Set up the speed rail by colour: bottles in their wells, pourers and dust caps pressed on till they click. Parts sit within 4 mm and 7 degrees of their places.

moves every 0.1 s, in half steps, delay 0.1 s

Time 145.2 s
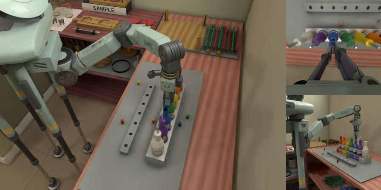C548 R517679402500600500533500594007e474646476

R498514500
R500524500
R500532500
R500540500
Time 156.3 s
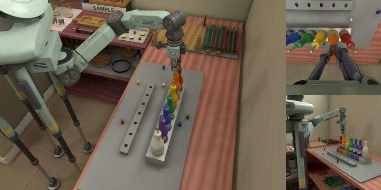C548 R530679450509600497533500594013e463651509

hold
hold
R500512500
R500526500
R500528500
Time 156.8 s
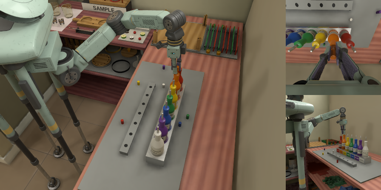C548 R530681450509600497533500594013e463652510

R500516500
R500506500
R500500500
hold
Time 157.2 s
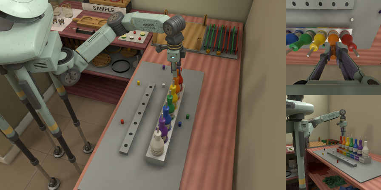C548 R530684450509600497533500594013e463653511

hold
R500500500500500500519
hold
hold
hold
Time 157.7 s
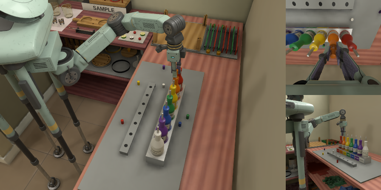C548 R530684450509600497533500594024e463653511

hold
hold
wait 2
R500486500
R496472500
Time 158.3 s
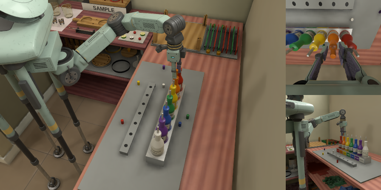C548 R530684450508600497533500594032e463653510

R482478509
R467498521502500502500
R451522536502500504500
R439540546e456514563
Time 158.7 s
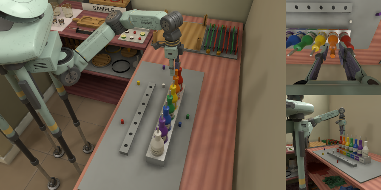C548 R525681453508600497533500594032e459652515

R436556554500500504500
R436564556500500504500
R436572558502500506500
R438574558
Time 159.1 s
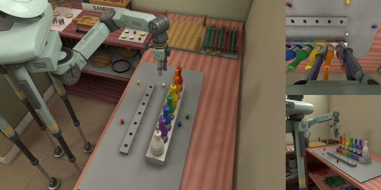C548 R511694464506600498533500594032e447659531

R440576558500500504500
R442574556500500506500
R440578556
R442576556502500504500
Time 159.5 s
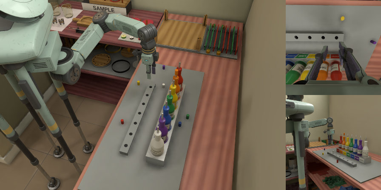C548 R498710476503600499533500594032e433670543

R444572554502500504500
R451562548502500504500
R461548537
R475532523
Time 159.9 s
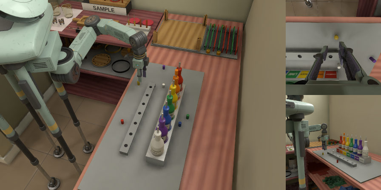C548 R485726488501600500533500594032e419678549

R486518510500500502500
R496504504
hold
hold
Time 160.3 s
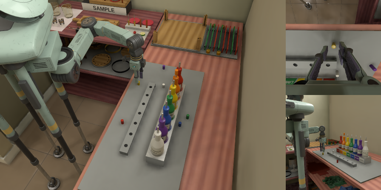C548 R483728489501600500533500594032e417680550

R502518500
R502534500
R500538500
R500530500
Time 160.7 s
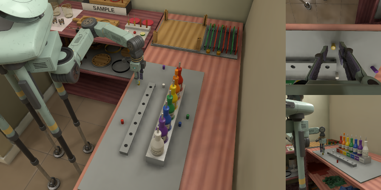C548 R484733489500600500533500594032e417682550

R500518500
hold
hold
hold
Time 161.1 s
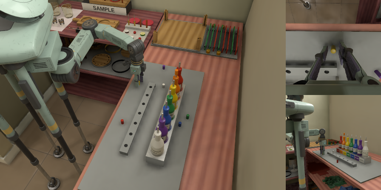C548 R484736489500600500533500594032e417684550

R500500500500500500467
hold
hold
hold
hold
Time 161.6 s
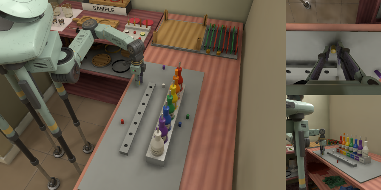C548 R484736489500600500533500594013e417684550

hold
hold
hold
hold
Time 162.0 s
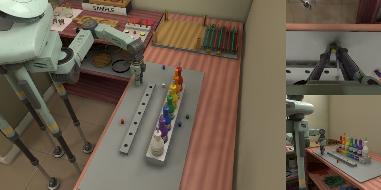C548 R484736489500600500533500594013e417684550

hold
R500482500
R502462498
R510446486
R521436469
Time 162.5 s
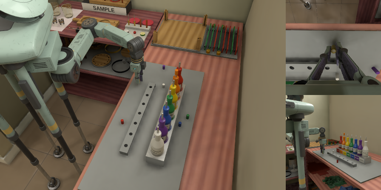C548 R485727487501600500533500594013e418680549

R531426453
R536420445
R542418439
R544420437
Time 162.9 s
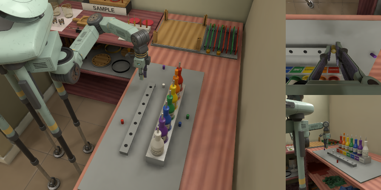C548 R492712477500600500533500594013e432669543

R544422435e564442446
R546424433500500500500
R546428433
R548428433
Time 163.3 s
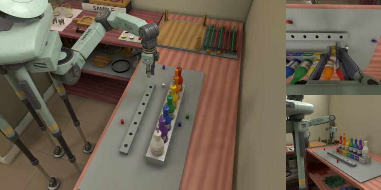C548 R502696463500600500533500594012e447657530

R550430430
R552432430
R554438430
R556440430
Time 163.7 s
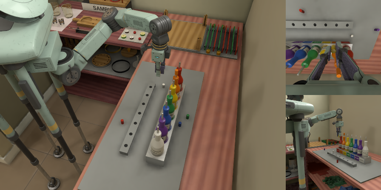C548 R513681448499600500533500594012e459649513

R554452434
R550464442
R541482457
R529494471
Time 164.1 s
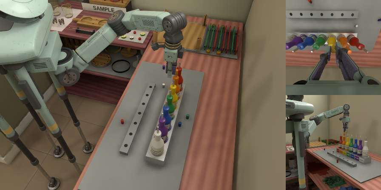C548 R524672435499600500533500594012e467645496

R516500486
hold
hold
hold
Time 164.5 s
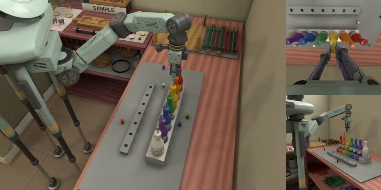C548 R526672434500600500533500594012e468645494

R502508500
R504516498
R502526498
R500532500
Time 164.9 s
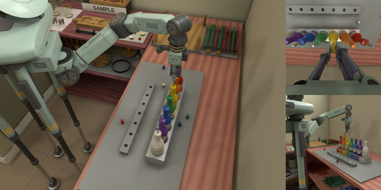C548 R526675433500600500533500594012e468647495

R500538502
R500542500
R500538500
R502540500
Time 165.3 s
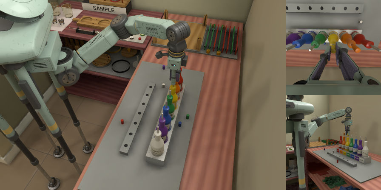C548 R526681433501600500533500594013e469649497

R504542500
hold
R502508500e496496502
R502494500
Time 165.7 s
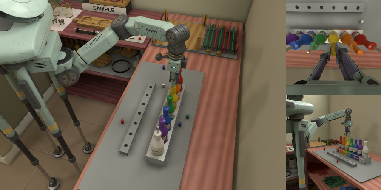C548 R526683433500600500533500594012e469650498

R502480500
R500468500
R498474500
hold
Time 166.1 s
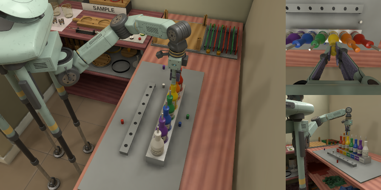C548 R526679433500600500533500594012e468648496

R500496500
hold
hold
hold
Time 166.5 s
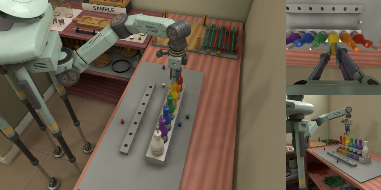C548 R526679433500600500533500594012e468648496

hold
R500508500
R500520500
R500522500
R500514500
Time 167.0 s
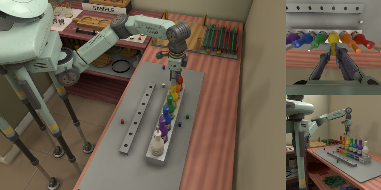C548 R526683433500600500533500594012e469649497

hold
hold
hold
R500500500500500500520
hold
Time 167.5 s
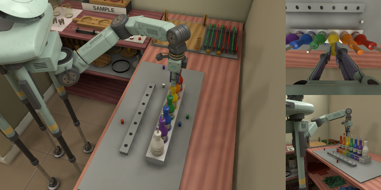C548 R526683433500600500533500594012e469650497

hold
hold
hold
hold
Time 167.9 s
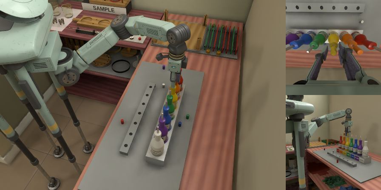C548 R526683433500600500533500594032e469650497

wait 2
R500484502
R498470502
R482476507
R466494515
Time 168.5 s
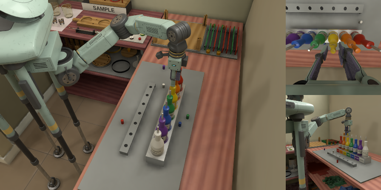C548 R526679434500600500533500594032e468648497

R457514529
R453532541
R460552557
R470570571
